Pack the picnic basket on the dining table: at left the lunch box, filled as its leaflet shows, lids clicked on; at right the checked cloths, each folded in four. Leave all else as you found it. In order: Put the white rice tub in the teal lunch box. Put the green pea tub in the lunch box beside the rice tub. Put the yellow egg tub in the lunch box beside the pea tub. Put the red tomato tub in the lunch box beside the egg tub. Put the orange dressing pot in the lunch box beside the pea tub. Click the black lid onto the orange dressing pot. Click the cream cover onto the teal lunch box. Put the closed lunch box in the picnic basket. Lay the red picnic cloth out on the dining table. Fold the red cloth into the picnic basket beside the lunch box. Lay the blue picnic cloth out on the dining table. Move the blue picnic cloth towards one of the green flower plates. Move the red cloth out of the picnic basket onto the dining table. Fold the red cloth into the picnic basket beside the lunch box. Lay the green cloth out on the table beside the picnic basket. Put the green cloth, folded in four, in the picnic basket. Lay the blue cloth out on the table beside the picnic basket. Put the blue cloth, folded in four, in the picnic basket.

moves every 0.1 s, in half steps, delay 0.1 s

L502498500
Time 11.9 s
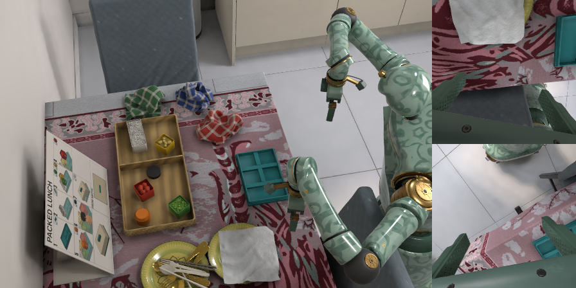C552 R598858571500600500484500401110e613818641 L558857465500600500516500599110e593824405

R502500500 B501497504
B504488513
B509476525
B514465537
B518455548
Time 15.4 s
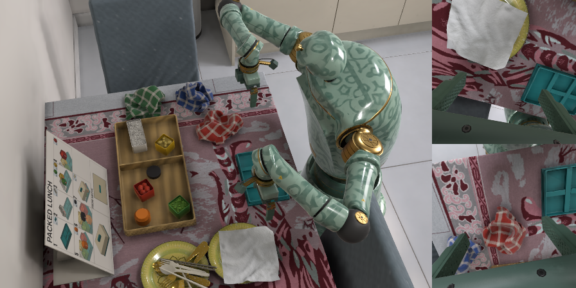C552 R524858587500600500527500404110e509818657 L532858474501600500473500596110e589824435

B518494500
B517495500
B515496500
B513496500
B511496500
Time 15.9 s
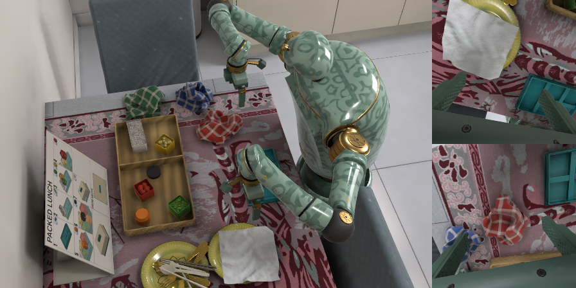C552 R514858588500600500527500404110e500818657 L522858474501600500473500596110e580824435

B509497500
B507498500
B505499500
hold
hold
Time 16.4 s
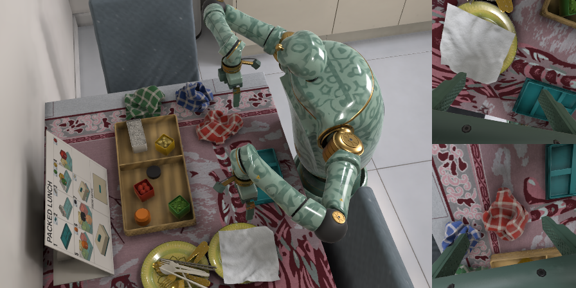C552 R511858588500600500527500404110e496818657 L519858475501600500473500596110e577824435

hold
R492502498500504500500 L495502503500498500497
R480506496498510498495 L489506506500496498493
R468508495497518497500 L480508508500496498500
R458510493497522497497 L476510509502494498497
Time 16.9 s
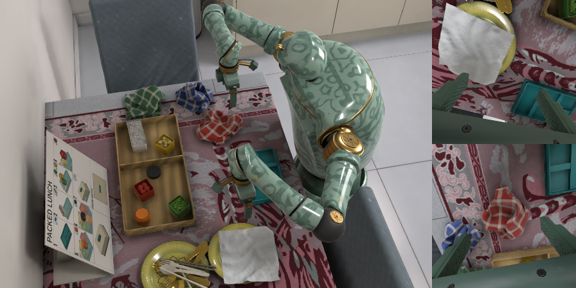C552 R507859587501600499520499402105e496819658 L517859475501600500471500596103e574824436

R449514491497528497500 L469514512503492497500
R439516487495532497497 L462516514503490497497
R433518488495534497500 L460518516503488497500
R433518488495536497500 L460518516502488498496
R435516486495536497500 L462518514502488498500
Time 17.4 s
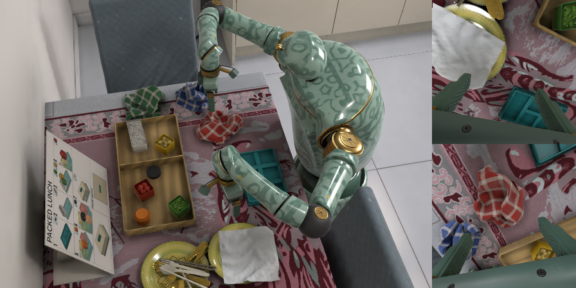C552 R491864584504600494490495401100e495824658 L507863479505600503462499593093e564825439

R435516486495536497495 L462518516503490497497
R435518486495534497500 L460518516503490497500
R433518486495534497500 L458516516502488498497
R433516488495534497500 L460516516502488498500
R433516486495536497495 L462518516503490497496
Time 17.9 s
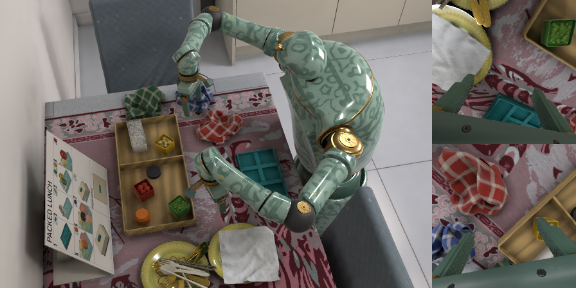C552 R473869581506599488459492409095e493828655 L496868484508600506452499588087e554826445

R435518486495536497500 L462518516501490496500
R433518486495536497500 L460518514500488498497
R433516486495534497500 L460516516502488498500
R433514486495534497495 L460516516503490497497
R433516486495536497500 L460518516503490497500
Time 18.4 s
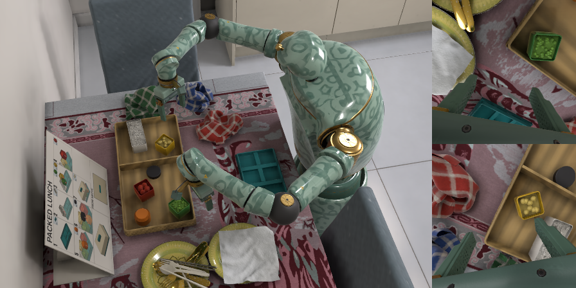C552 R455874578505598482431491428085e490832648 L485873488511599509444499583077e544828453

R433518486494536499500 L460518516502488498496
R433516486492534498500 L462518514502488498500
R433514486493534496495 L462516514502490498497
R433516486495536497500 L460516516502490498500
R433516486495536497500 L460516516503490497500
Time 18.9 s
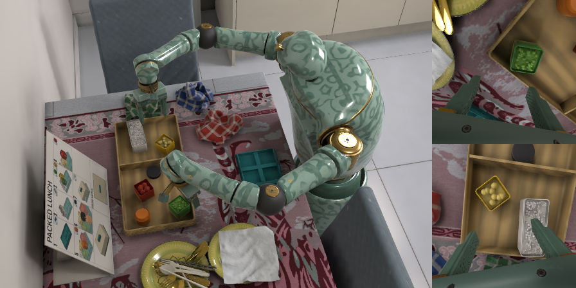C552 R437879575502597476411491455080e488836637 L474879493514598512435499576070e535831462

R441514488495530497500 L467514513502490498500
R451510490496524499500 L473512513500492498500
R465506491498520500500 L480508508500494500500
R475504493498514500500 L484506507500496500500
hold
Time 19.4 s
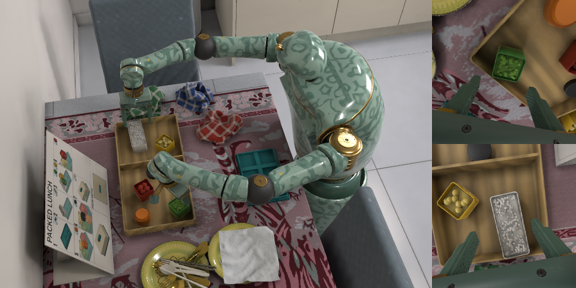C552 R425882573499596473403493475080e487836625 L467882496515598515430500572070e530833471

R497498497500502502500
hold
hold
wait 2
L502496500
R502496500
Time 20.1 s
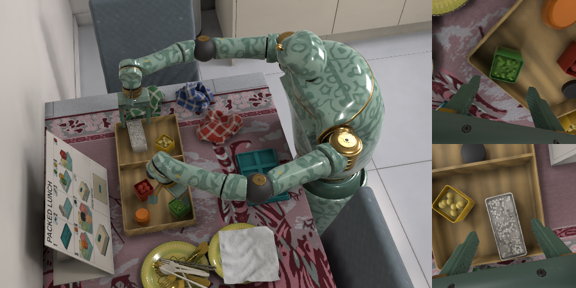C552 R424882572498596473403492476080e487836624 L467882496515598514430500572070e529833471

hold
hold
hold
R502506502
R502516502500500500496
R500526502
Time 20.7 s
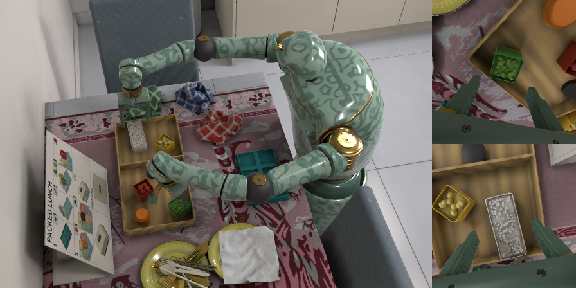C552 R424883573498596473403492476080e487837625 L467882496515598514430500572070e529833471

R498532500
R498542500
R498548502
R498544502498502502500
R498536502
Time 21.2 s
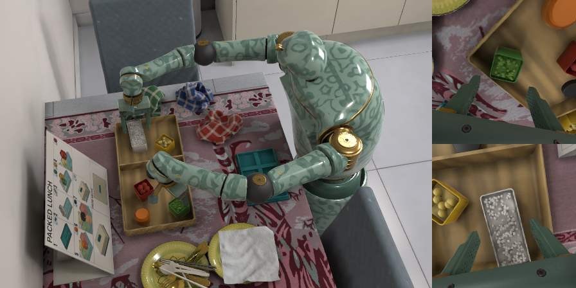C552 R423894573499596473403492476076e487843624 L467882496515598514430500572070e529833471

R500528502
R500518500
R502510500
hold
hold
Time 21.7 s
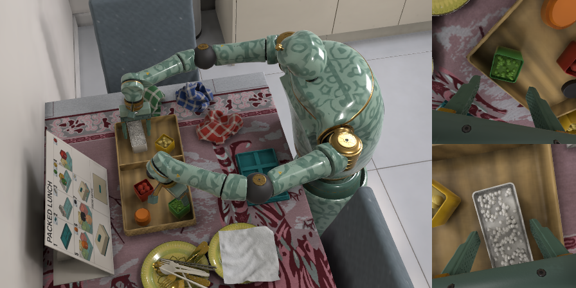C552 R423900573498596472403491477076e487846624 L467882496515598514430500572070e529833471

hold
R500498500500500500494
hold
R502498500500500500494
hold
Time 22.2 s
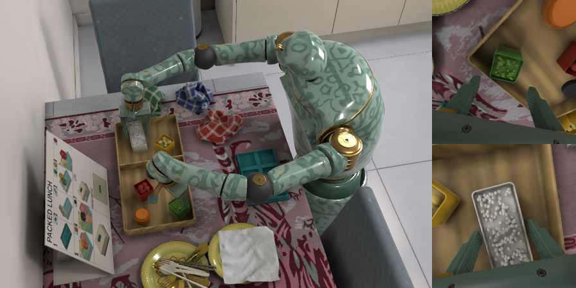C552 R423900573498596472403491477064e487846624 L467882496515598514430500572070e529833471

R502498500500500500494
hold
R500498500500500500494
hold
hold
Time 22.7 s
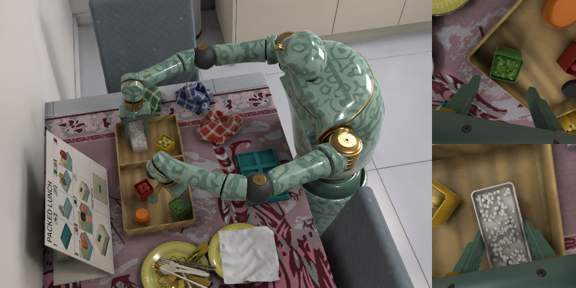C552 R423900573498596472403491477056e487846624 L467882496515598514430500572070e529833471

hold
R502498500500500500494
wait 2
R502488500
R502478500
R504464501
R506454501
R508442500500498500500
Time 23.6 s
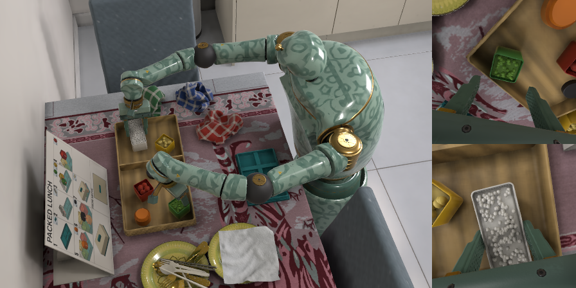C552 R423895573498596472403491477056e487842625 L467882496515598514430500572070e529833471

R513438497500496500500e499478506
R524444491500492500500e499482512
R538456484502488500500
R554468477502480498500
R565478471500474498500
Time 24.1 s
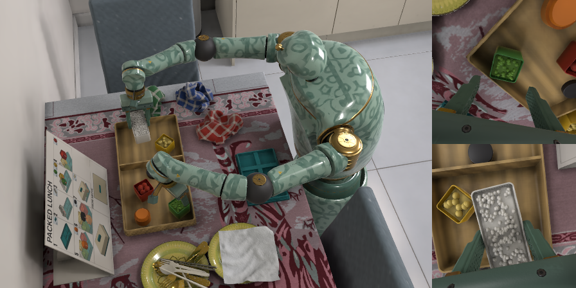C552 R429882570500596473405491470056e487837629 L467882496515598514430500572070e529833471

R577488463500470498500
R586496459502466498500
R593500458502464498500
R593500456500464498500
R591498458501466496500
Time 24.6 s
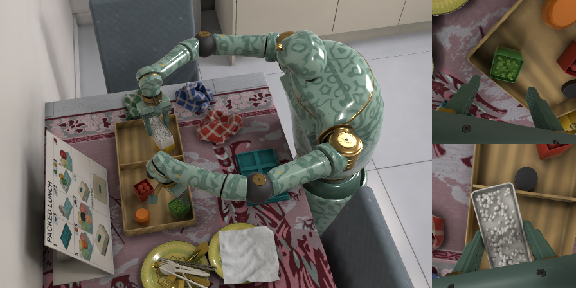C552 R451880560508597476418493443056e487838632 L467882496515598514430500572070e529833471

R589498457503466497500
R591498458502464498500
R591500458502464498500
R588498459500466498500
R588498459500466498500
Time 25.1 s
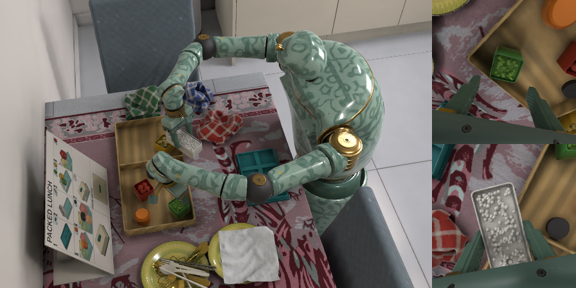C552 R474881548516597482440495420056e487837625 L467882496515598514430500572070e529833471

R591498458502464498500e503506458
R589498457502464498500
R588498459502466498500
R588498459502466498500
R588498459500466498500
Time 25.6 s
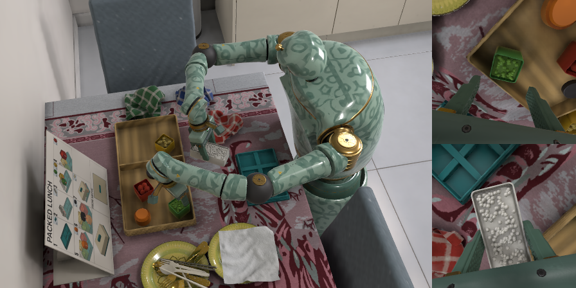C552 R497881536522597491469498405056e488837612 L467882496515598514430500572070e529833471

R588500459500466498500
R586498461502466498500
R586498461502466498500
R582500460500468498500
R579506464500470498500
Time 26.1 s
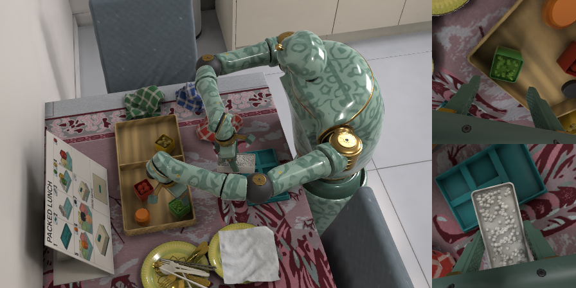C552 R520881525525597500501500400056e493836594 L467882496515598514430500572070e529833471

R571512466500476498500
R562518468500482500500e529516449
R553524472500488500500
R544528477500492500500
R533528480
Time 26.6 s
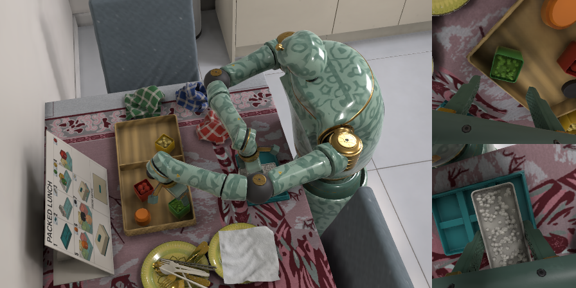C552 R537886516525597506519501402056e501839581 L467882496515598514430500572070e529833471

R526526485
R519520490
R514514493
hold
hold
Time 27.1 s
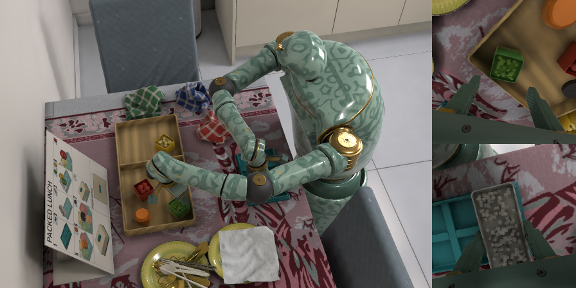C552 R542892513525597506520501402056e503842577 L467882496515598514430500572070e529833471

hold
hold
R500500500498500500500
hold
R502502500496502499500
R502504500494502499500
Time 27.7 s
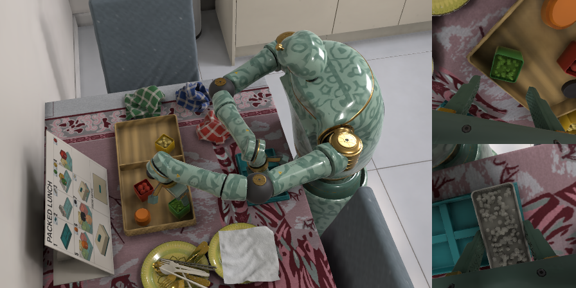C552 R542892513525597504519499402056e503843578 L467882496515598514430500572070e529833471

R500504500495500497500
R500504500495502497500
R500504498494502499500
R502504498494502499500
R502502500494500499500
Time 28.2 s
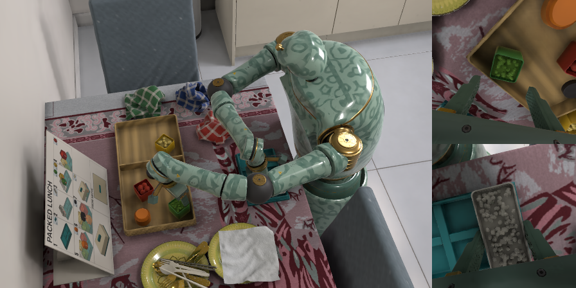C552 R542894512527596499518494402056e501846581 L467882496515598514430500572070e529833471

R500502500
hold
hold
hold
R502500500
R502502500
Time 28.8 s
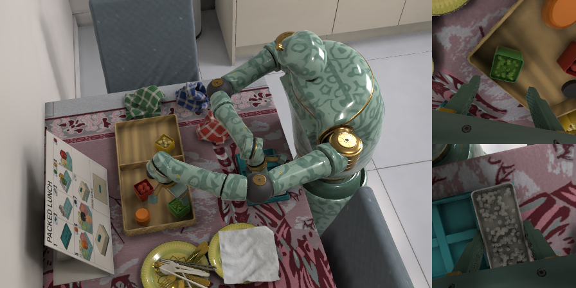C552 R542895512528596497518492402056e501847581 L467882496515598514430500572070e529833471

R502504500
R500506502
R500508502
R502508500
R502508500
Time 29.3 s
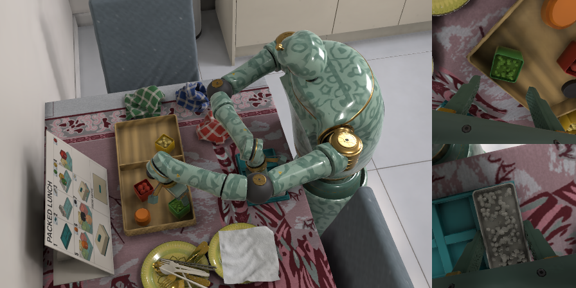C552 R542897512527596497518492402056e501848581 L467882496515598514430500572070e529833471

R502508500
R500506500
R500498500
R500498500500500500504
hold
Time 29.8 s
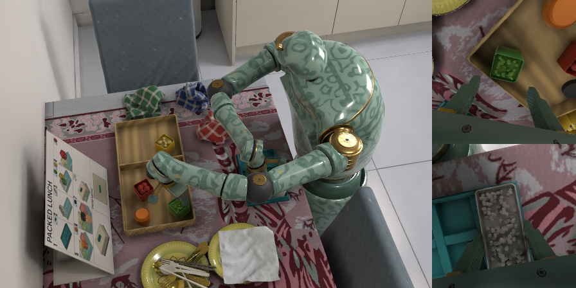C552 R542898512528596497518492402056e501848581 L467882496515598514430500572070e529833471

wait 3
R502498500
R504498499500498500500
R506498499502496500500
R506496501504496501500
R506496501502496498500
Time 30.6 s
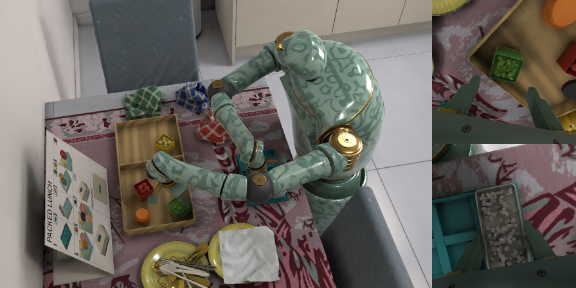C552 R543898512527596499520493402056e502848580 L467882496515598514430500572070e529833471

R504500501503498497500
R502502500501500494500
R502502500501500494500
R502502500501500494500
R502502500501500494500
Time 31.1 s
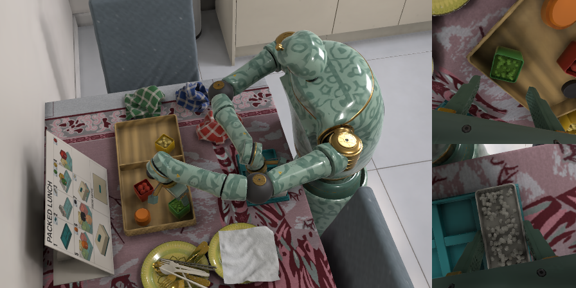C552 R543898512531595501521494402056e502849580 L467882496515598514430500572070e529833471

R500500500501500494500
R498500500501500494500
R500502500501500494500
R500502500499500494500
R500502500499500494500
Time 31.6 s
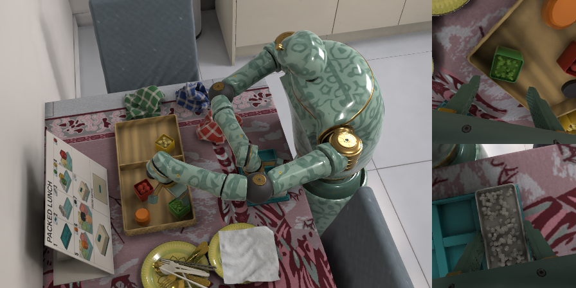C552 R543899512537593502521494402056e502851580 L467882496515598514430500572070e529833471

R500502500501500494500
R500502500
R500504500
hold
R502498500
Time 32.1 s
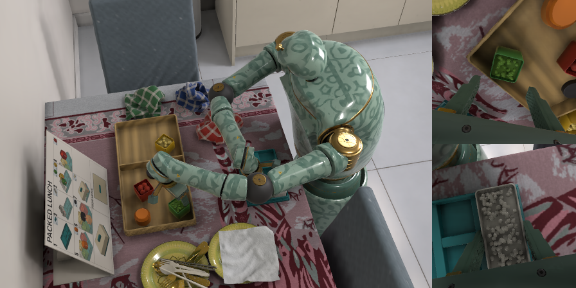C552 R543900512540592503520494402056e503851580 L467882496515598514430500572070e529833471

hold
hold
hold
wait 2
R500500500500500500515
hold
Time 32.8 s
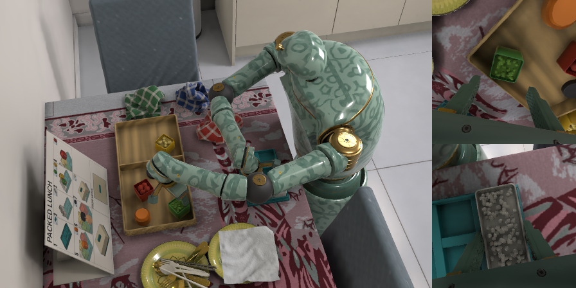C552 R543900512540592503520494402061e502852580 L467882496515598514430500572070e529833471

hold
R502498500
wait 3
R502492502
R502482502
R500470500
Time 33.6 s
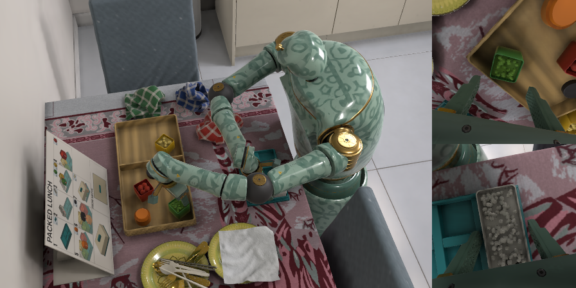C552 R543898512540592503520494402071e502851581 L467882496515598514430500572070e529833471

R500464502
R490460508500502500500
R477460513500506502500
R461466522502510502500
R447474530503514505500
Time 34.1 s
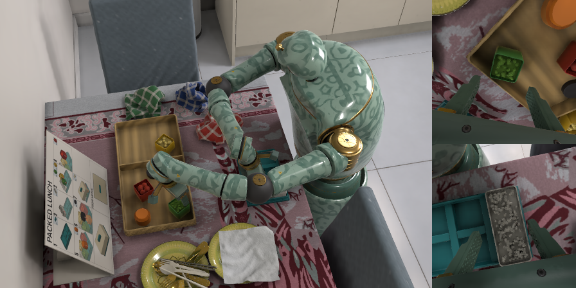C552 R538889515539592501516494401071e499844584 L467882496515598514430500572070e529833471

R431484536503518505500
R421492543503520505500
R417496546503522505500
R415496545503522507500
R413496545503522507500e480494557
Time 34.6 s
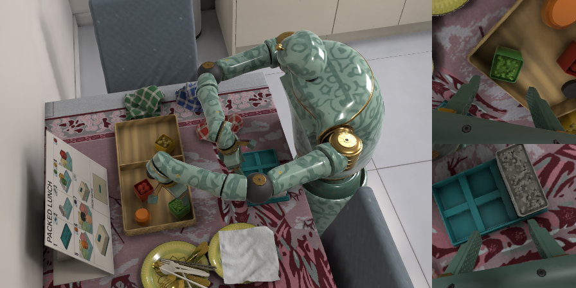C552 R517886526534594496497497400071e491841600 L467882496515598514430500572070e529833471

R415496545505522507503e483494554
R415496545505522507500
R413494545503522507500
R415494545503522507500
R417494546503522507500
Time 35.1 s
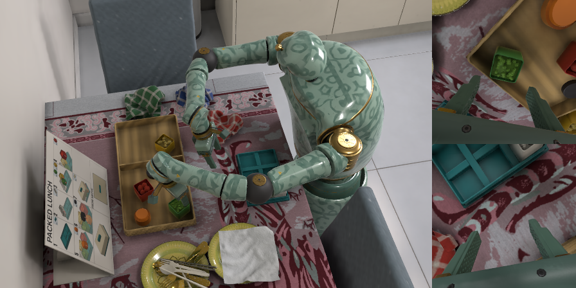C552 R493885539528596492477499403074e487838615 L467882496515598514430500572070e529833471

R415494545503522505500
R412496547505522505500
R415496545505522507500
R415494545502522509500
R415494545503522507500
